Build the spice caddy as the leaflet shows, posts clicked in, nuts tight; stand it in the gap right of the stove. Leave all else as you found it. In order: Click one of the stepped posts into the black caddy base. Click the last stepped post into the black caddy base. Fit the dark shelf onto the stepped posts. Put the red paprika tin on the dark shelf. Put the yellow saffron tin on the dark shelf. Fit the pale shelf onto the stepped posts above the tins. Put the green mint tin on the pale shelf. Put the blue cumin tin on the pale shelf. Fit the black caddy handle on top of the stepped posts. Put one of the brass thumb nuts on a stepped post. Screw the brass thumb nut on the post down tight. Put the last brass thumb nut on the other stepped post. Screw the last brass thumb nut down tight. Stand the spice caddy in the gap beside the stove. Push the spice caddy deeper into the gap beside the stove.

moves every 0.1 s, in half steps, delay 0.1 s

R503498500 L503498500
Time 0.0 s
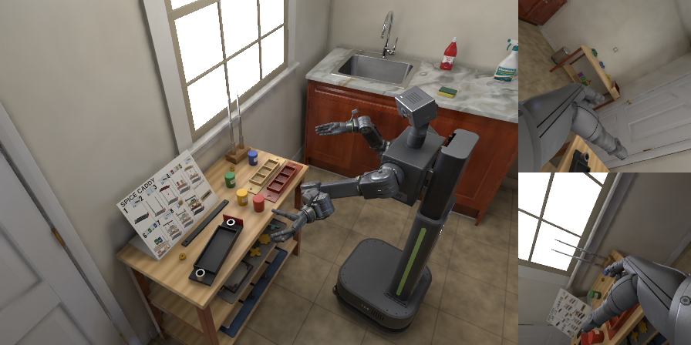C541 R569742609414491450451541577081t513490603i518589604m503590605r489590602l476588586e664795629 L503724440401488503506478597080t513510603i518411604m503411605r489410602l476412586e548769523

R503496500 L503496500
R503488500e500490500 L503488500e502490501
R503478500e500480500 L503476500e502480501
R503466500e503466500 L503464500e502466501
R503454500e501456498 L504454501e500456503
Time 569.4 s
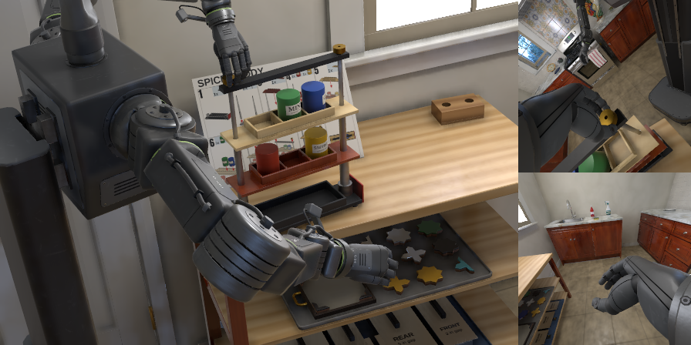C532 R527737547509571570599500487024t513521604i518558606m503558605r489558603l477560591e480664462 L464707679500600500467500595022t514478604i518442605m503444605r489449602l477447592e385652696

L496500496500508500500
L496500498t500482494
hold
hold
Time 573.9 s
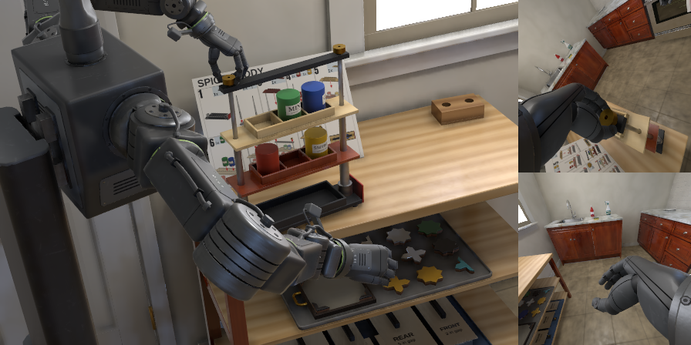C532 R527737547509571570599500487024t513521604i518558606m503558605r489558603l477560591e480663462 L463707679498600501404498529023t513479604i518442606m503444606r489451602l477449592e368655693

L498498498498628498500
L496498496498622498500
L496498496498610498500
L496498496498584498500t501489497m501504498e567488505
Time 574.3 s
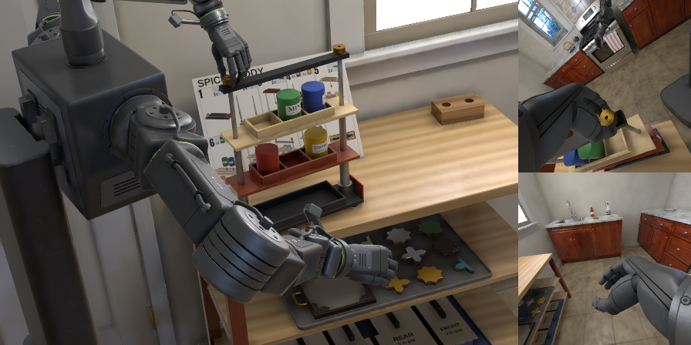C532 R527737547509571570599500487024t513521604i518558606m503558605r489558603l477560591e480664462 L464707679500600501446499584023t513479604i518442606m503444606r489451602l477449592e379653696

L496498498498550500500i499510498
Lt501491498i499509498m501504499
L496498498500508500500
Lt502488497i500509498m500504499
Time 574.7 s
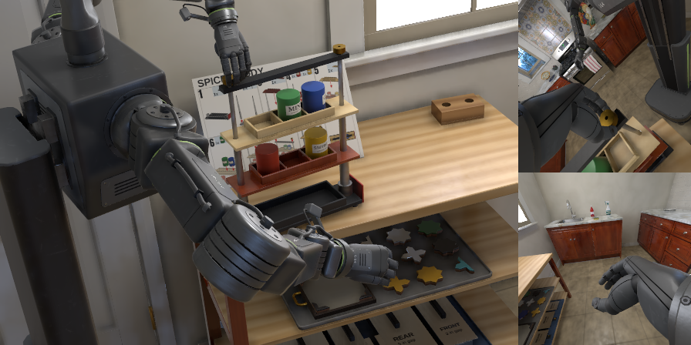C532 R527737547509571570599500487024t513521604i518558606m503558605r489558603l477560591e480664462 L464707679500600500473500596024t512480604i517443606m503444606r489451602l477449592e387652696

Lt502486497
L496500498500498500500t501489498i500507499m500503499
L496500498500492500500t500497500i500503500m500501500
L496500498500480500500t500501500i499500500m500499500r500499500l500499500
L496500500502458500500t500501500i499499500m501498500r500498500l500498500
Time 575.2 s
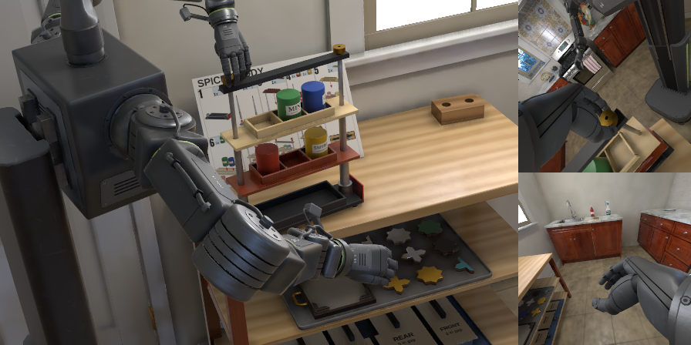C532 R527737547509571570599500487024t513521604i518558606m503558605r489558603l477560591e480664462 L464707679500600500473500596024t513480605i518443606m503444606r489451602l477449592e387652696

L496500500502432500500t500502500i500498500m501498500r500497500l500497500
L496500500500406500500t500502500i500497500m500497500r500497500l500497500
L496498500500388500500t500505500i500494499m500493500r500493500l500493500
L496498498500378498500r500489500l500489500e420510484
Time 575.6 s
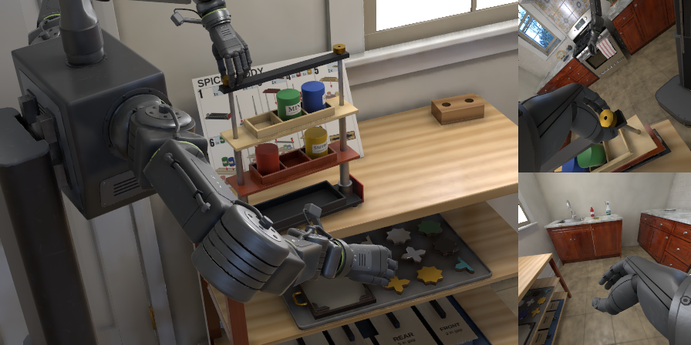C532 R527737547509571570599500487024t513521604i518558606m503558605r489558603l477560591e480664462 L463707679499600501443499582029t512482605i517440606m504441606r489448602l477446592e379653696

L498496496500372498500i500497499r500489500l500490500
L500496496498372496500t500501500
L502496496498372496500m500500499
L502496498500372496500t500499500
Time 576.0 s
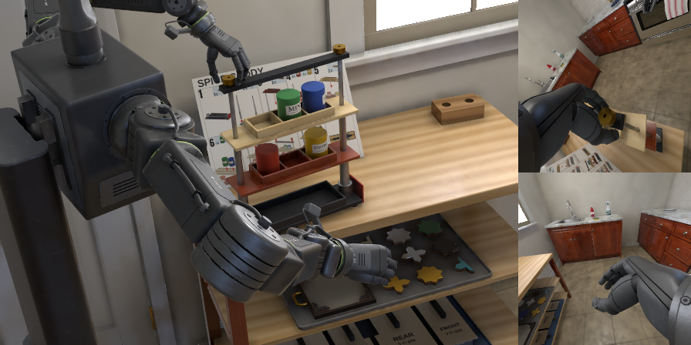C532 R527736547509571570599500487024t513521604i518558606m503558605r489558603l477560591e480664462 L463707679498600501403498524038t512486605i517435605m504435606r489436602l477435592e368655693

L502496500502372496500
L502496500502380496500
L502496500502396496500
L500496500502430498500i500501500
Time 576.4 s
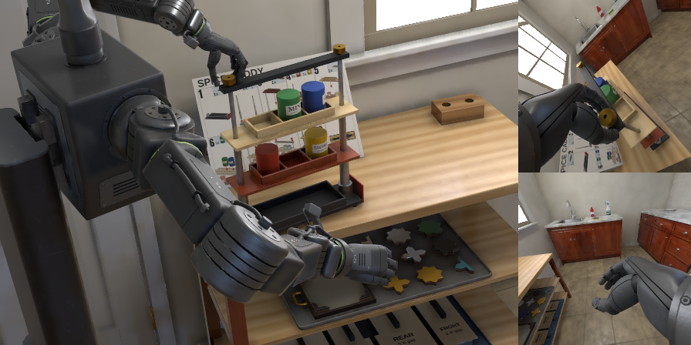C532 R527737547509571570599500487024t513521604i518558606m503558605r489558603l477560591e480664462 L463707679498600499411498455037t512485605i517435605m504436605r489435602l477434592e372653694

hold
L498498500502486500500
hold
hold
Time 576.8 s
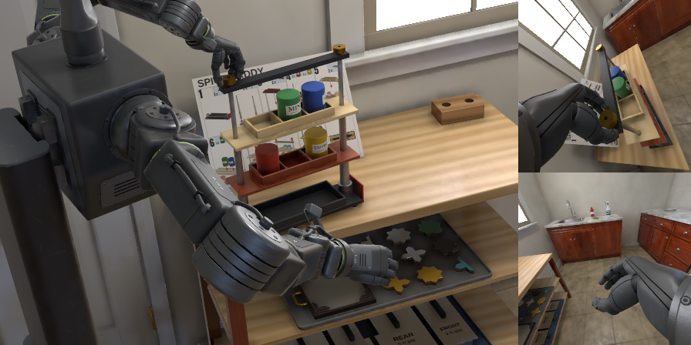C532 R527737547509571570599500487024t513521604i518558606m503558605r489558603l477560591e480664462 L463707679500600500428500430037t512485605i517436605m504436605r489435602l477434592e378651695

hold
Lt500494500i500504500m500504500r500506500l500504500
hold
Li500504500m500504500r500506500
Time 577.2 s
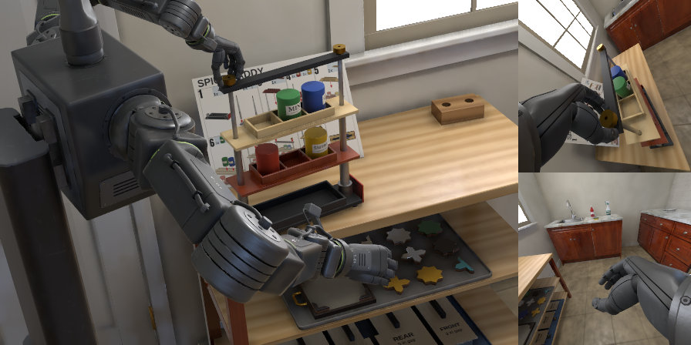C532 R527737547509571570599500487024t513521604i518558606m503558605r489558603l477560591e480664462 L463707679500600500429500430032t512483605i517438605m504438605r489438602l477436592e379650695

Lt500495500i500504500m500504500r500505500l500504500
Lt500500499i500504500m500504500l500504500
Lt500498499i501500500m500499500r500503500l500505500
Lt501489497i500504499m500501499
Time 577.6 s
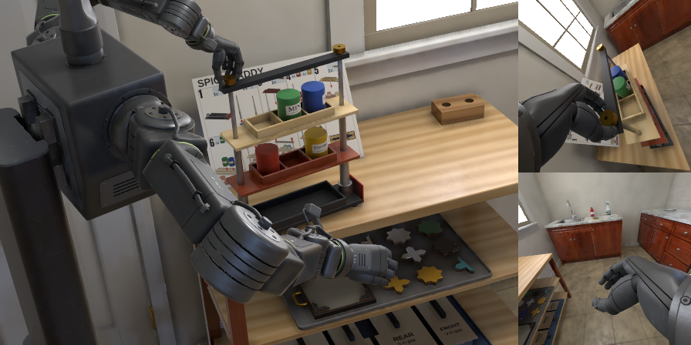C532 R527737547509571570599500487024t513521604i518558606m503558605r489558603l477560591e480664462 L463707679500600500429500430026t512481605i517441605m504442605r489444602l477441592e379650695

Lt502480495i500508498m500503499
Lt503475492i499511497m500505498
Lt503477493i499512497
L498498502500508500500i499513496m500506498r500501500l500501500
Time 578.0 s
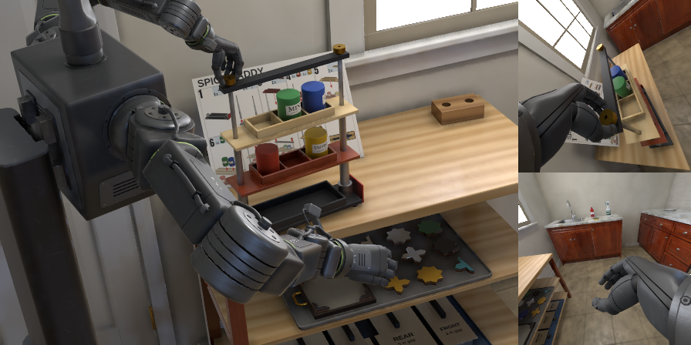C532 R527736547509571570599500487024t513521604i518558606m503558605r489558603l477560591e480664462 L463707679500600500429500430023t512477604i517441605m504442605r489445602l477443592e379650695

L498498502500520500500t502478492
L498500502500540500500
L498500500500560500500i500513497m500505499
L498500500500582500500e447518489
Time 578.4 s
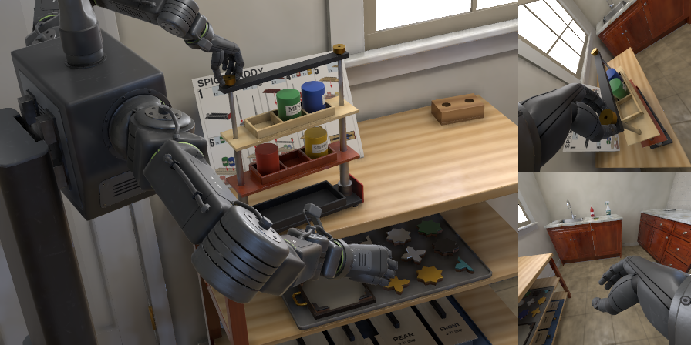C532 R527737547509571570599500487024t513521604i518558606m503558605r489558603l477560591e480664462 L463707679499600500420499441022t513477604i517441605m503442604r489446602l477444592e376652695

L498500500500602500500
L498500500498616498500
L498498502498622498500
L498498502498624496500
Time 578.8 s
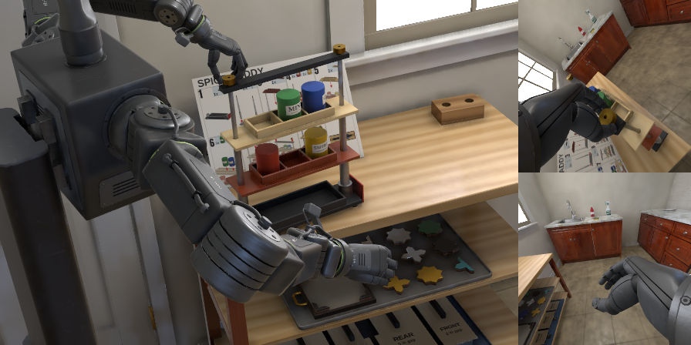C532 R527736547509571570599500487024t513521604i518558606m503558605r489558603l477560591e480664462 L463707679498600500400498494022t513476604i517441605m503442605r489446602l477444592e368655693

L500498500498626496500
L500498500498628496500
L500498498498628498500e580484516
L500498498498622498500t501480493i500515496m501507498
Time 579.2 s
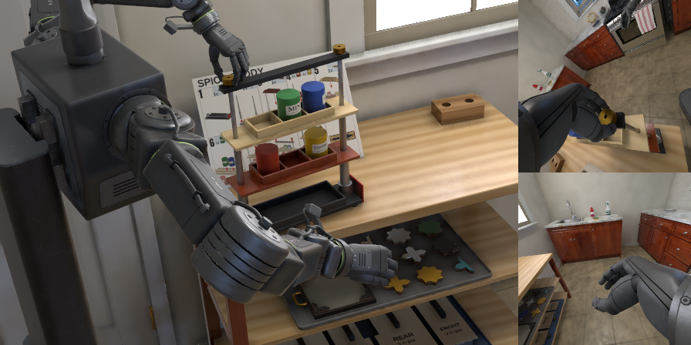C532 R527737547509571570599500487024t513521604i518558606m503558605r489558603l477560591e480664462 L463707679499600501421498561022t513476604i517440605m503442605r489446602l477444592e372655694

L500498498498610498500
L498498496498584498500e567488505
L498498496500550498500
Lt500483495i499513496m500505498
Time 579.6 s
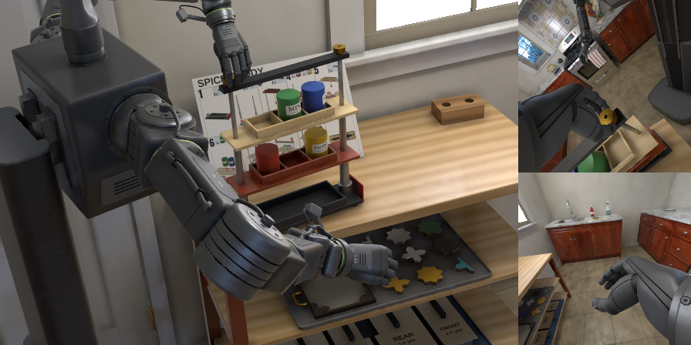C532 R528737547509571570599500487024t513521604i518558606m503558605r489558603l477560591e480663462 L463707679500600500468500595022t513477604i518441605m504442605r489446602l477444592e385653696

Lt500485496i499511497
Lt500482494i499512496
Lt501485496i500510498m501504499
Lt501488497i500507498m500503499
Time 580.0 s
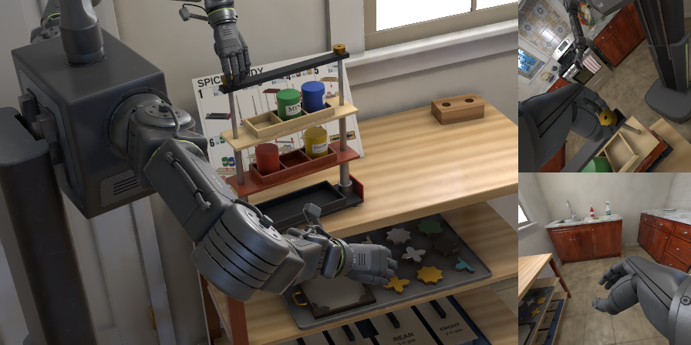C532 R527736547509571570599500487024t513521604i518558606m503558605r489558603l477560591e480663462 L463707679500600500473500596023t512478604i517441605m503442605r489446602l477444592e387652696

L498498498500492500500t500496500i500502500m500501500
L498498498500482500500t500501500i500499500m499500500r500499500l500499500
L498500498500458500500t500501500i500499500m500499500r500498500l500498500
L498500498500432500500t500501500i500498500m500498500r500497500l500497500
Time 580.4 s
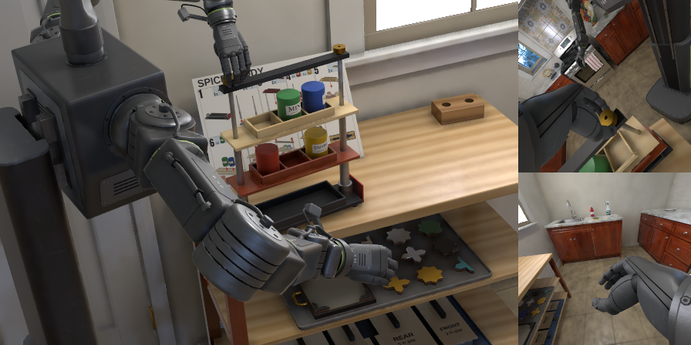C532 R527737547509571570599500487024t513521604i518558606m503558605r489558603l477560591e480663462 L463707679500600500467500595026t512480605i517440605m503441605r489446602l477444592e386652696

L496500498500406500500t500502500i500498500m500497500r500497500l500497500
L496498498500388500500t500506500i500495500m500495500r500493500l500493500
L498498498500378498500t501506500r500492500l500492500e422506484
L498498496500374498500t501504500i500498500
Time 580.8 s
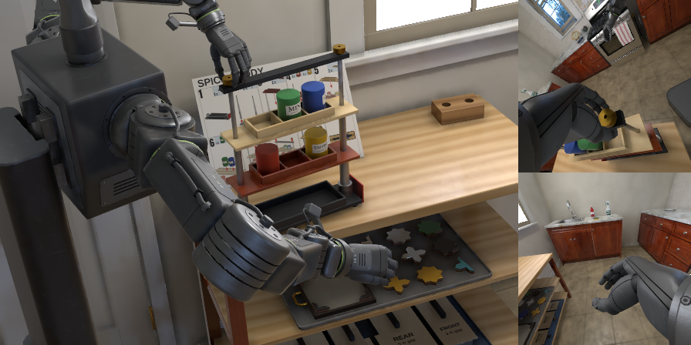C532 R527736547509571570599500487024t513521604i518558606m503558605r489558603l477560591e480663462 L463707679498600501424498565034t512483605i517436605m503437605r489440603l477438592e376654695

L500496496500372496500e455516490
L502496496498372496500i500501500
L502496498500370496500
L502496500500372496500e535484509
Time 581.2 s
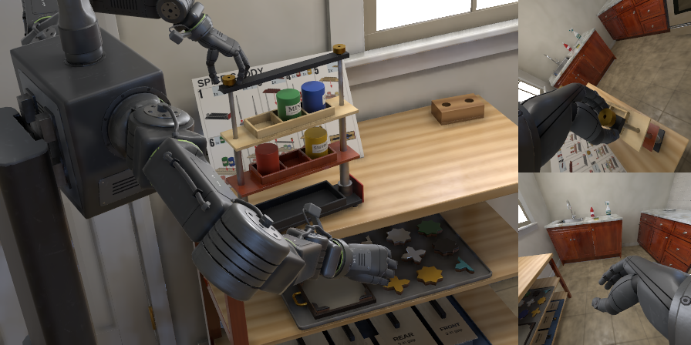C532 R527736547509571570599500487024t513521604i518558606m503558605r489558603l477560591e480663462 L463707679498600500400498498037t512486605i517436605m503436605r489435602l477434592e367656693

L502496502502380496500
L500494502504398496500e565466512
L500496502504430498500
hold
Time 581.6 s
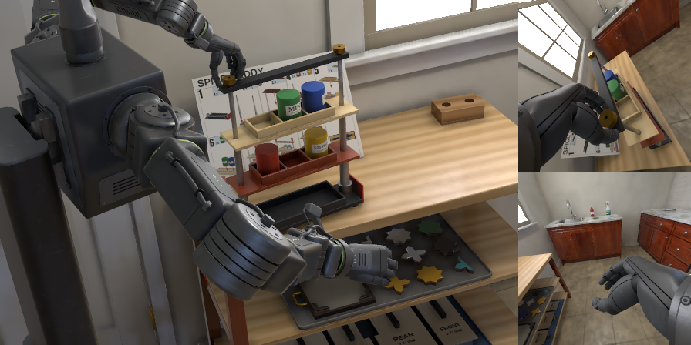C532 R527737547509571570599500487024t513521604i518558606m503558605r489558603l477560591e480663462 L463707679500600499421499438037t513486605i517436605m503436605r489435602l477434592e374653695

hold
L496500500500496500500
hold
hold
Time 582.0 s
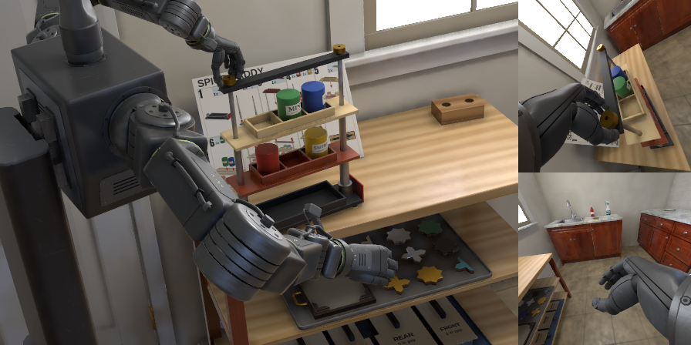C532 R527736547509571570599500487024t513521604i518558606m503558605r489558603l477560591e480663462 L463707679500600500429500430037t513486605i517436605m503436605r489435602l477434592e378651695

Lt500494500i500505500m500505500r500506500l500504500
Ll500509500
Lt500494500i500505500r500506500l500503500
Lt500495500i500505500m500505500r500504500l500504500
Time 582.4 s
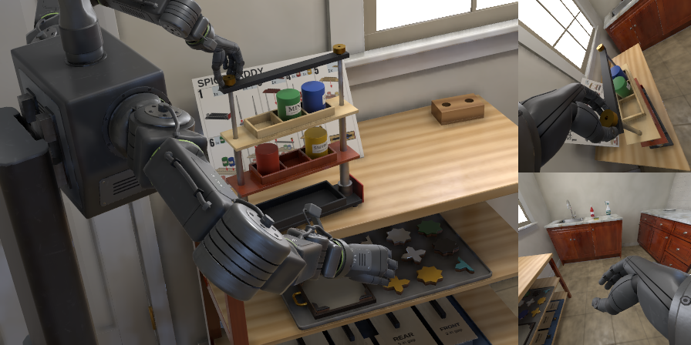C532 R527737547509571570599500487024t513521604i518558606m503558605r489558603l477560591e480663462 L463707679500600500429500430028t513481605i517440605m503440605r489440603l477440592e378651695

Lt500497499i500501500m501500500r500504500l500504500
Lt501489497i500505499m500501500
Lt502480494i500510497m500503499
L498498500t502477492i500512496m500505498
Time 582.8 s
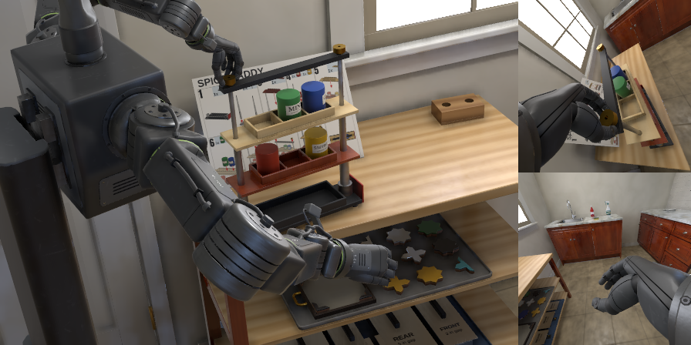C532 R527737547509571570599500487024t513521604i518558606m503558605r489558603l477560591e480663462 L463707679500600500428500430024t513479604i517442605m503442605r489445602l477443592e378651695

L498498500500506500500
L500498500500520500500t503477492i499514496m500506498r500503500l500502500
L500498500500540500500
L500498500500562500500
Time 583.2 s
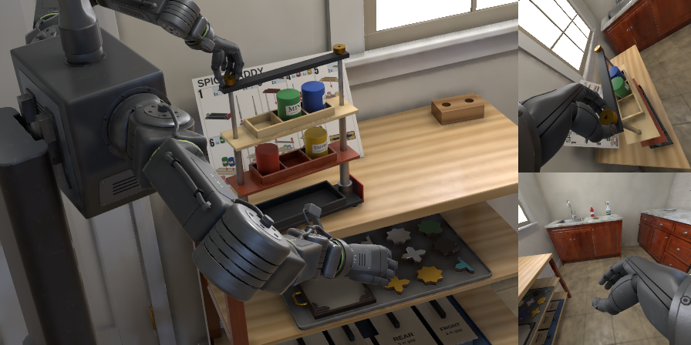C532 R527737547509571570599500487024t513521604i518558606m503558605r489558603l477560591e480663462 L463707679500600500424500435022t513477604i517442605m503443604r489446603l477445592e378651695

L498498500500584500500m501505499
L498498500500602500500
L498498498500616498500
L498498498500622498500e485504495
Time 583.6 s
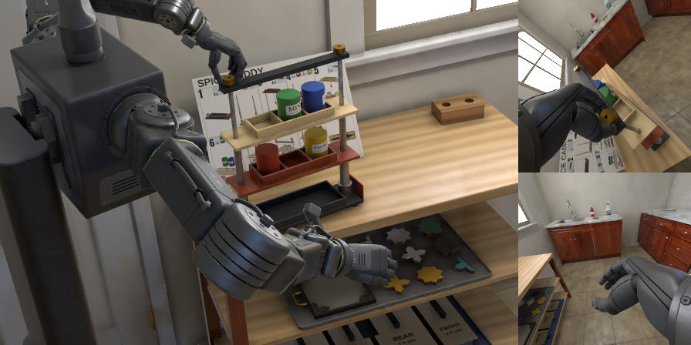C532 R527736547509571570599500487024t513521604i518558606m503558605r489558603l477560591e480663462 L463707679498600500403498477022t513477604i517441605m503443605r489448602l477446592e370655694

L498498498500624496500t502479493i500515496
L500498498500626496500
L498498498498626498500
L498498496498628498500e576482515
